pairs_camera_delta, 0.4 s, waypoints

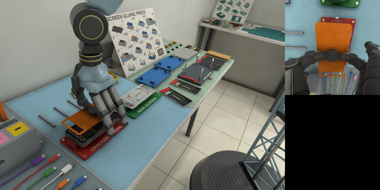R -155 55 622, -9 83 55, 82 38 -43, 33, tips 0 -30 157, 30 98 175, 0 26 159, -30 98 175. Camera 1285, 10 -82 -56

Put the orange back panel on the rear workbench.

position x=-58 y=-35 z=+31 rotation rx=-0.9 ry=+0.8 rz=-1.4 grip=-15 thumb thumb_x=+0 thumb_y=+7 thumb_z=-2 index index_x=+0 index_y=-3 index_z=+1 middle middle_x=+0 middle_y=-11 middle_z=-4 ring ring_x=+0 ring_y=-3 ring_z=+1
